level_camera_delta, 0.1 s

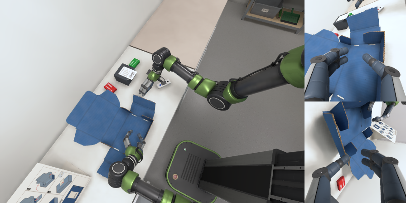R -80 737 403, -55 54 -64, -27 -84 -48, 26, tips 0 -22 146, 12 21 147, -12 21 147. L -127 777 163, -9 45 89, 86 49 -16, 32, tips 0 25 146, 12 -23 147, -12 -23 147. Base. Camera 903, -4 91 42, 100 4 0

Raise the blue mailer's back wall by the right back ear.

R462500484518492487501t500500500i500500500m500501500 L495504514500515516495t500496499i500502500m500502500 B500500500
